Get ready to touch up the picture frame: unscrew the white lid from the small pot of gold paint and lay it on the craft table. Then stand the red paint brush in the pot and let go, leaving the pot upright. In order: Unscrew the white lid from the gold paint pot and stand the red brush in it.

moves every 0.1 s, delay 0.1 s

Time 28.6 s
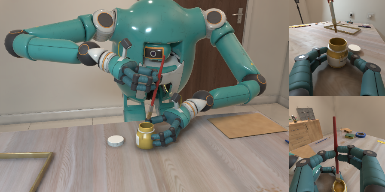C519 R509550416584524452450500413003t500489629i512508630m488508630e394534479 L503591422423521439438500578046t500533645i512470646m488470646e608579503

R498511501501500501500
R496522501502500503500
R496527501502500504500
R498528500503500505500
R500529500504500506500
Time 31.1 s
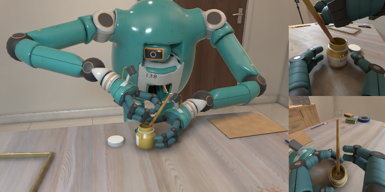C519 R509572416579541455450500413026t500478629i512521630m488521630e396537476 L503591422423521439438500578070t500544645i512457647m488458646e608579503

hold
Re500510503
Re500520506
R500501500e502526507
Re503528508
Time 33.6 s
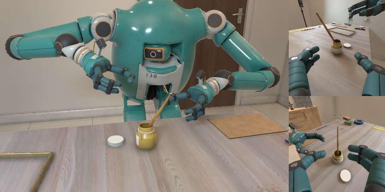C519 R487556428579541454450500413050t500466631i512533632m488533632e382541501 L524578439424521439438500578090t500554645i512447647m488447647e628575519

hold
hold
hold
hold
hold
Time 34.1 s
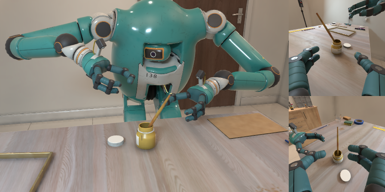C519 R487556428579541454450500413050t500466631i512533632m488533632e382541501 L524578439424521439438500578090t500554645i512447647m488447647e628575519

hold
hold
hold
hold
hold
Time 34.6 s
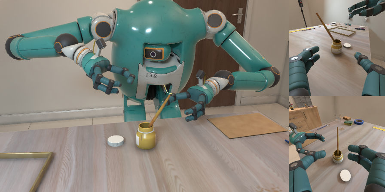C519 R487556428579541454450500413050t500466631i512533632m488533632e382541501 L524578439424521439438500578090t500554645i512447647m488447647e628575519

done
